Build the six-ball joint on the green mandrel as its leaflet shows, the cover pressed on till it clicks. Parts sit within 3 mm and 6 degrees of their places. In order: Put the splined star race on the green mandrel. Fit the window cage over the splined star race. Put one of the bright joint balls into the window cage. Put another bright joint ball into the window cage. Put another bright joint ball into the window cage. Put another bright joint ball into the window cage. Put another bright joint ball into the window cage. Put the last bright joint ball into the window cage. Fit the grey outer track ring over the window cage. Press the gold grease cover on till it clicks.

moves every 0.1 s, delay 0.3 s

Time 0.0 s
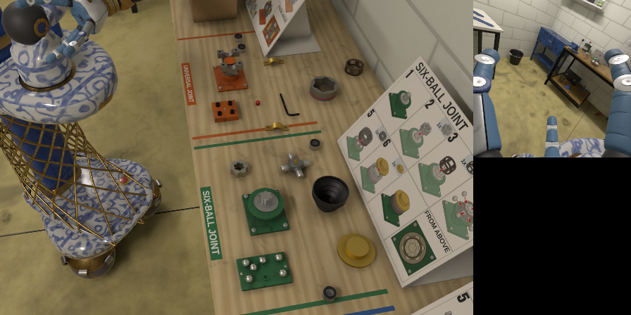C550 R398638451436507424424507565142t500418647i571541647m429541647e405648571

hold
R502499500501499499500t500506500i495497500m505497500
R505498500502497499500t500512500i490494500m510494500
R506498500502496499500t500511500i490494500m510494500
R506498500502497498500t500509499i491495499m509495499
R505498500502498499500t500506500i491495500m509495500
Rt500505500i490495500m510495500
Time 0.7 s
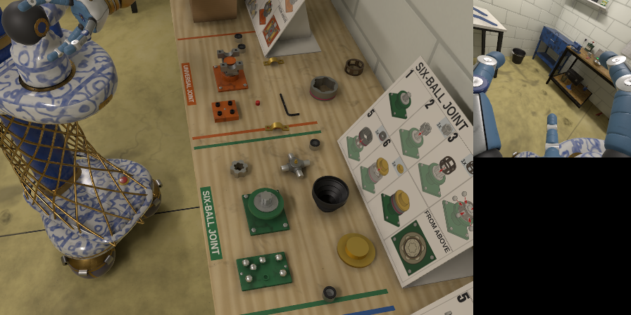C550 R399638451438509422422507563130t500427647i563536647m437536647e404646572

Rt500506500i490494500m510494500
Rt500507500i490494500m510494500
Rt500508500i490494500m510494500
Rt500508500i490494500m510494500
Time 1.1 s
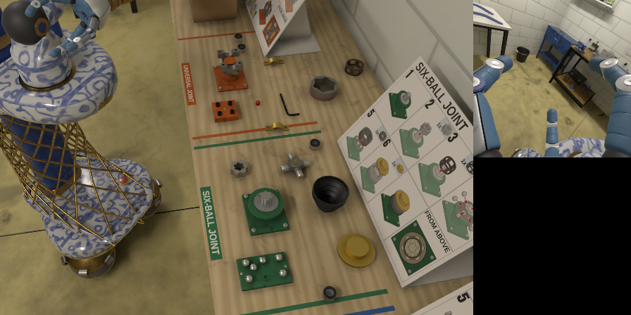C550 R401637451440512421421507561107t500436647i552530647m448530647e403644572

R500500499500500499500t500508500i490494500m510494500
R499501498501499497500t500508500i490494500m510494500
R499503496503498495500t500508500i495497500m505497500
R498505493504497492500t500511500i496498500m504498500
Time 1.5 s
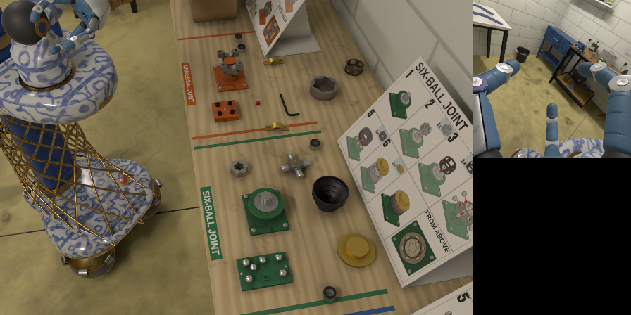C550 R401637451440512421421507561082t500445647i540523647m460523647e403644572

R498507490506497488500t500512500
R498509488507496485500t500506499i489494497m511494497
R499511486508495482500t500501500i499499500m501499500
R499514485509496479500t500502500
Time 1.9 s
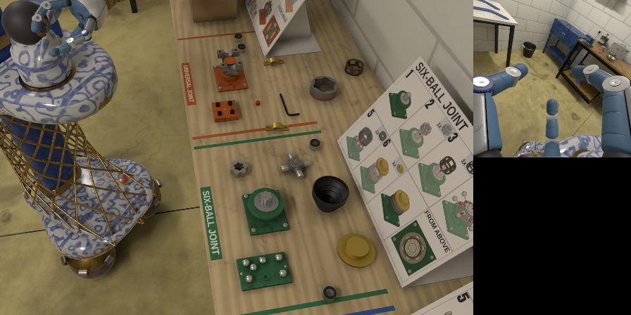C550 R401639449444521420420512559063t500457647i533519647m467519647e402640572

R499516484510497476500e484455485
R500517483511497473500
R499519482511499471500
R499521481511502469500
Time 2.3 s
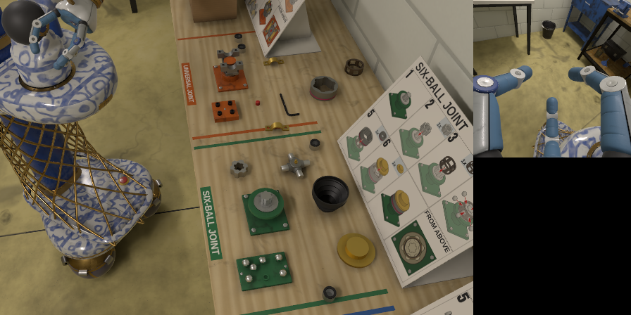C550 R401646442459546421422528557055t500462647i530517647m470517647e399626568

R499523480512504468500
R499523480512506469500e473452457
R505518481512504472500e468456453
R520506482511495480500e465462450
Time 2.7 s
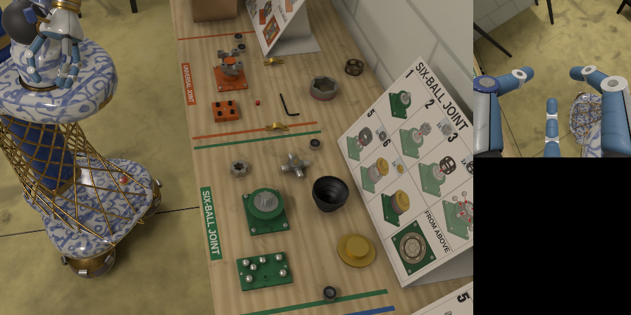C550 R401655435486572432441549564056t500464647i531518647m469518647e390605557

R539491481508482489500e464467445
R554480480505471495500e466472438
R560479481503466499500e474479433
R562484481502465501500e486486430
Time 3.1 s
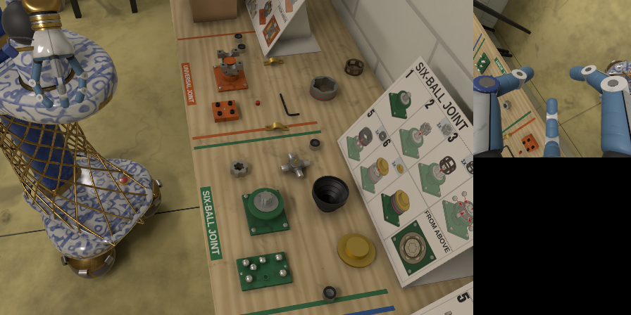C550 R408661427515583447458554573056t500464647i531518647m469518647e377585536

R560493480500466503500e500494430
R560502481499467504500
R559512484498468505500e524508438
R558520487497469506500e533514445
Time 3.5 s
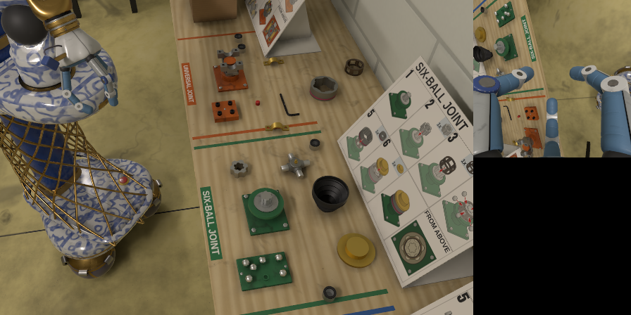C550 R435654418537586466428550548056t500464647i531518647m469518647e366575507

R557528492496471508500e541519454
R554533496495472508500e545523463
R550536501494474508500e546525473
R546537505494475509500e546527481
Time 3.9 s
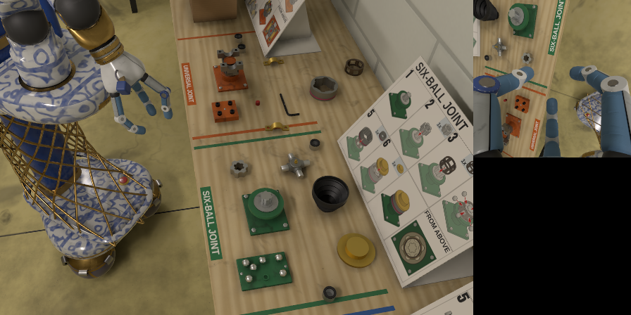C550 R460661412541590483410542509056t500464647i531518647m469518647e376579479

R543537508493476509500e545528488
R538536511493478508500e541527495
R532533513493481507500e536524501
R527529513494483507500e532523504
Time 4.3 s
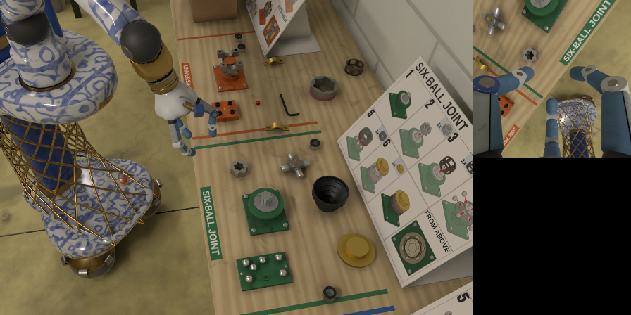C550 R481679413532594491409528470056t500464647i531518647m469518647e396590465

R523525512495485506500e527521505
R518520510495488505500
R513515509496491503500
R508509506498494502500
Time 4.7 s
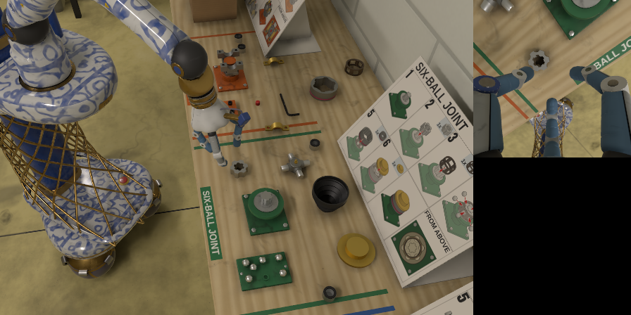C550 R494693418523597491419514444056t500464647i531518647m469518647e413602464

R503504503
R501501501
hold
hold
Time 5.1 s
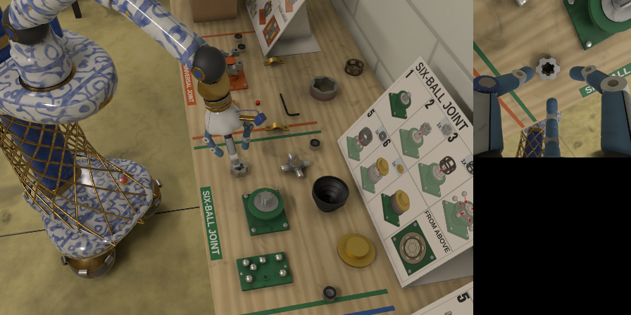C550 R499699421519597489425508434056t500464647i531518647m469518647e420608465

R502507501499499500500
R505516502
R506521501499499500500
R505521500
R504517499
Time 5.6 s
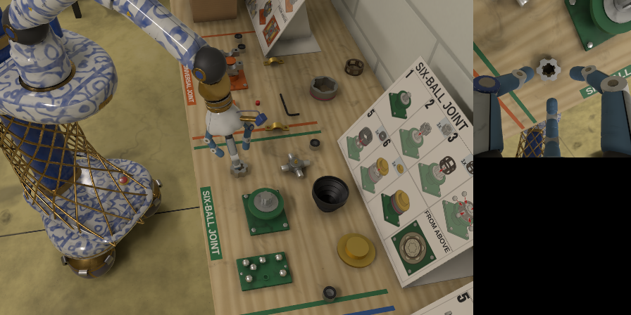C550 R499701422520597489426507433056t500464647i531518647m469518647e421609465

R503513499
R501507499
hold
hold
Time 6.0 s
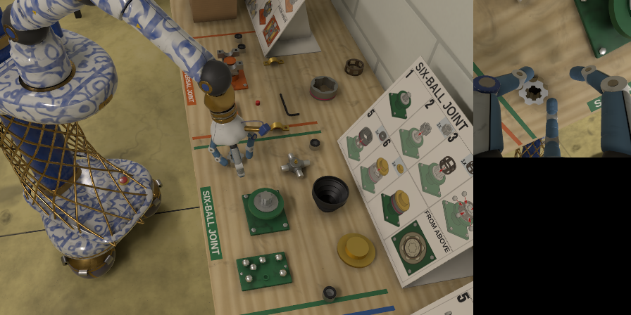C550 R502709422520597488426507433056t500464647i531518647m469518647e424614465

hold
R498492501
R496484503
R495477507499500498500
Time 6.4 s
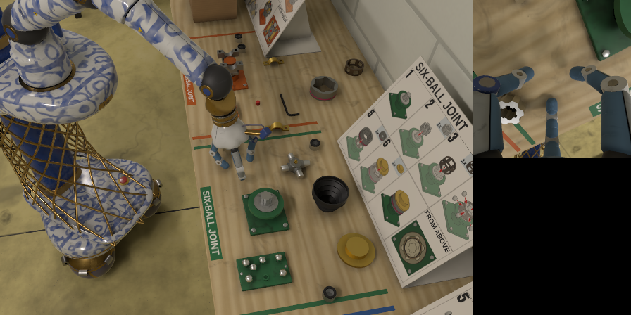C550 R502711422520597488426507433056t500464647i531518647m469518647e425615464

R495473512499500495500
R491475522499501495500
R488482530499502497500
R490491531500501501500
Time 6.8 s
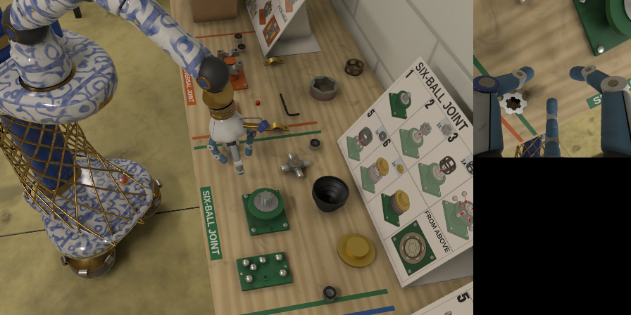C550 R501705423521597487427507433056t500464647i531518647m469518647e422610466

R492498527502501504500
R494503520503501505500
R495506513502501504500
R498505506
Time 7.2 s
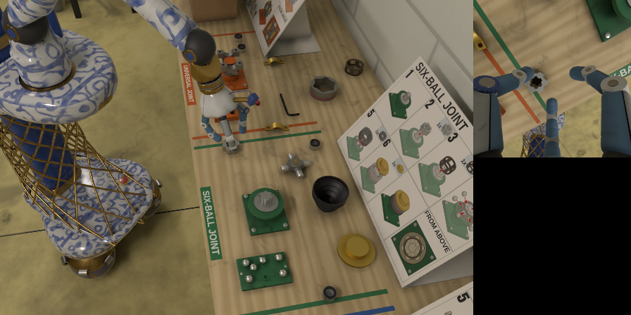C550 R497697434525596486426510434056t500464647i531518647m469518647e416599474

hold
hold
hold
R501508501
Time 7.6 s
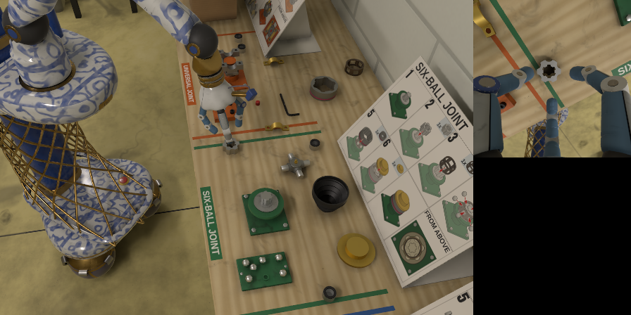C550 R495699441520597488424508435056t500464647i531518647m469518647e416598477

R502516502
R504521501
R504522500
R504518499
R502513499
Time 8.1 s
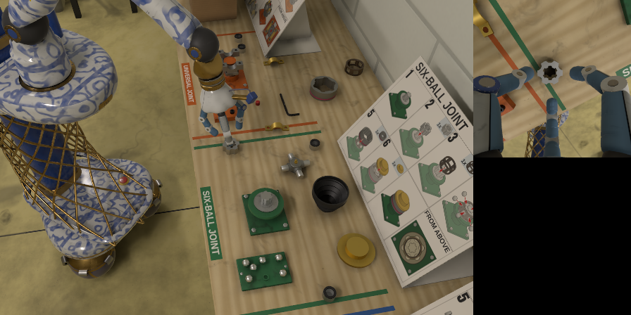C550 R495703441520597488424508435056t500464647i531518647m469518647e418600477

R501507499
hold
hold
hold
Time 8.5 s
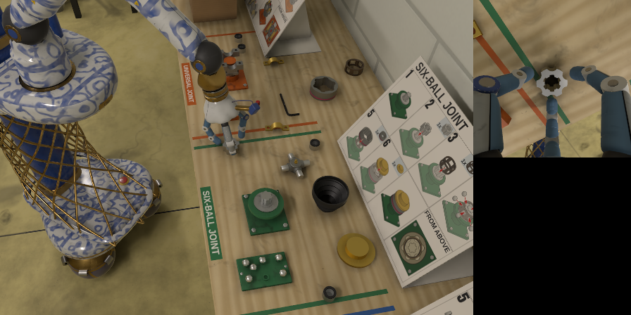C550 R496711441520597488424508435056t500464647i531518647m469518647e422604476

hold
Rt500503500i497499500m503499500
Rt500505500i495497500m505497500
Rt500505500
Rt500505500i495497500m505497500
Rt500505500i495497500m505497500
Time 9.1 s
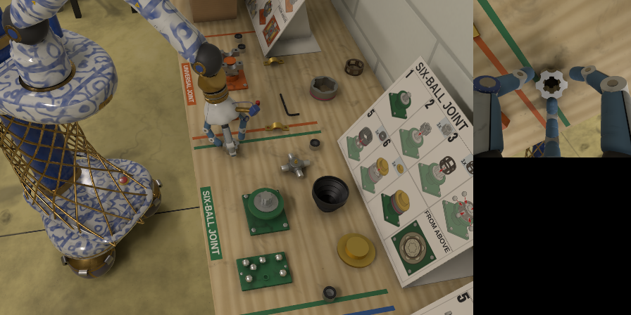C550 R497711441520597488424508435053t500465647i530517647m470517647e422605476

Rt500505500i495497500m505497500
Rt500505500i495497500m505497500
Rt500505500i495497500m502499500
Rt500501500i498499499m502499499
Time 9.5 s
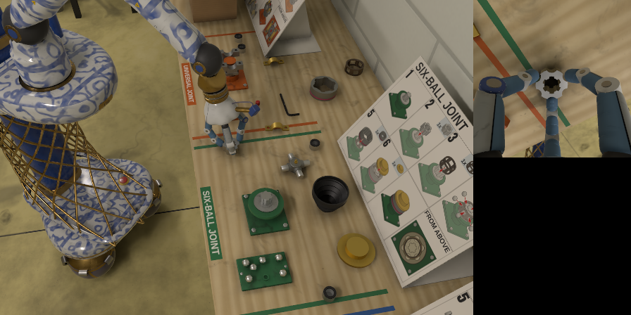C550 R497711441520597488424508435039t500472647i524514647m476513647e422605476

Rt500506498i491495496m510495496
Rt500512494i484491491m517490491
Rt500516492i479488488m522488488
Ri480489489
Rt500515494
Rm520488489
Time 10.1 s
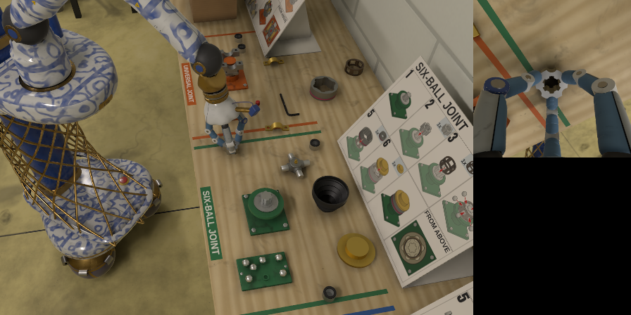C550 R497711441520597488424508435032t500476646i520511646m479512646e422605476

hold
hold
R498490501
R496480502i484491492
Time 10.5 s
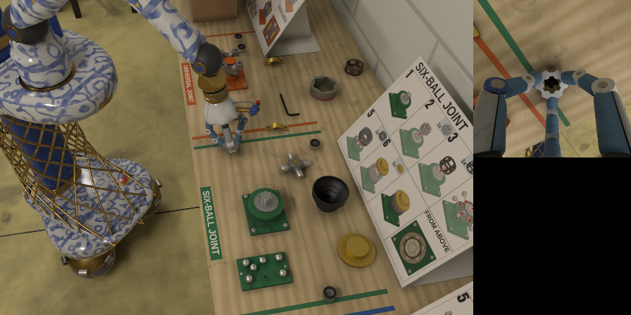C550 R497711441520597488424508435031t500476646i520511646m480512646e422605476

R496469501499500498500
R495460499498500496500
R490454497497500495500
R485452494497500495500
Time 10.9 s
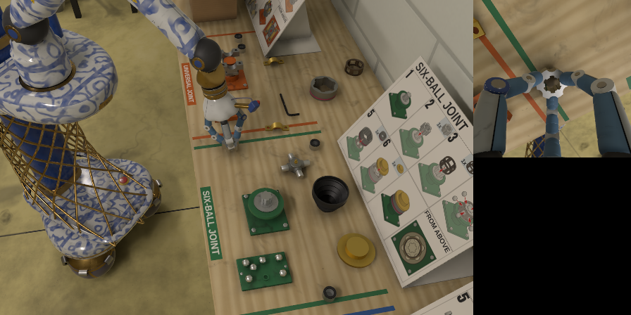C550 R496707441520597488424508435029t500477646i518510645m480512646e420602477

R479453490497501494500
R474457488497501494500i483492491m519486489
R471465488497500495500
R473474488497500496500
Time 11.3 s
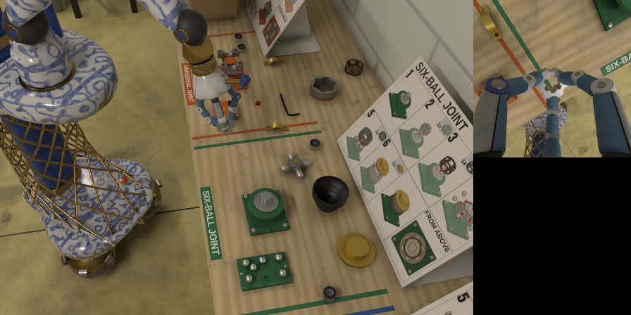C550 R492688440527595484425510435029t500477646i518510645m480512646e409591481

R478482490
R484489493499500499500
R492495496
R498498499
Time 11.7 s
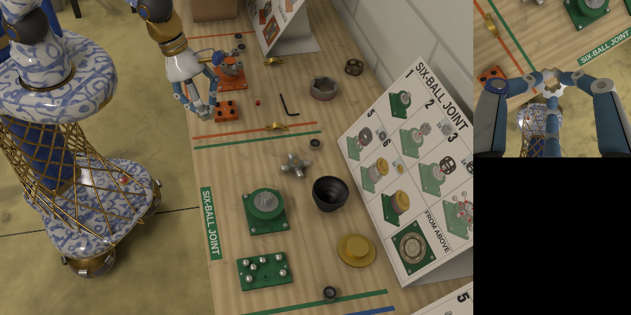C550 R480672434535591479426514434029t500477646i518510645m480512646e393582484

hold
hold
hold
R500495500e499494498
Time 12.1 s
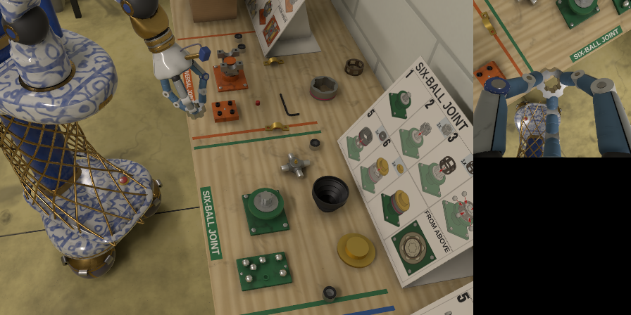C550 R476669432536591478426514434029t500477646i518510645m480512646e389581485

R500487500e498486498
R499479500e499480500
R500475500e498478501
R500475500e498478501
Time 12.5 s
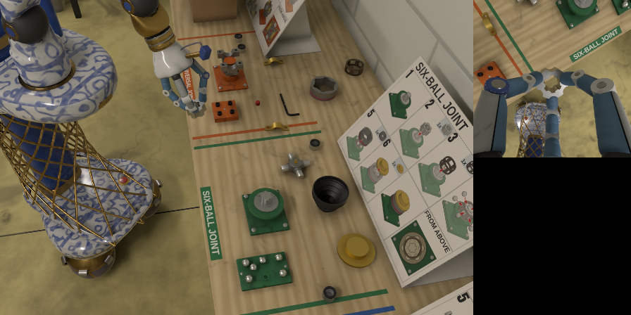C550 R476668432536591478426514434029t500477646i518510645m480512646e389580485

R500478500t500514493i483492492m519485489e499479501
R500484500e501480500
Re501488500
R500499500
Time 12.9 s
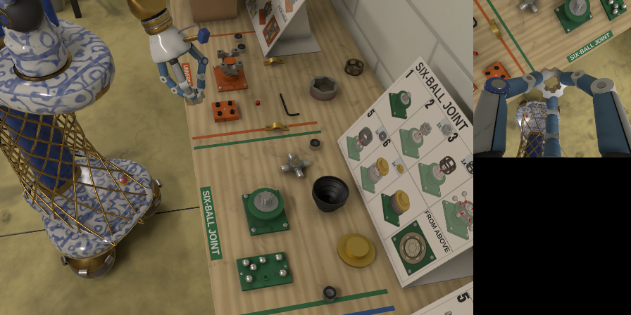C550 R476657432536591478426514434029t500477646i518510645m480512646e388571485

hold
hold
hold
hold
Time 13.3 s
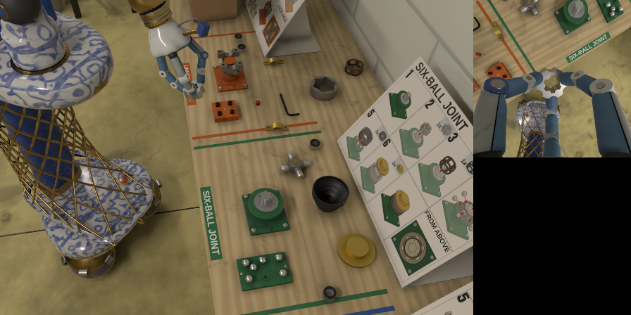C550 R476655432536591478426514434028t500477645i517510646m480511646e389566484

B503500500
B509500500
B515500500
B520500500
B526500500
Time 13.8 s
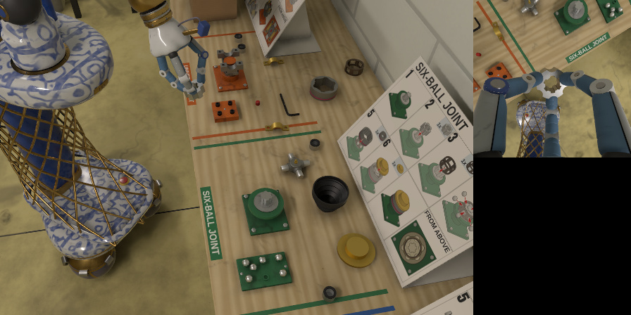C550 R477654432536591478426514434028t500477645i517510646m479511646e389566484

B531501500
B535501500
B538500500
B541500500
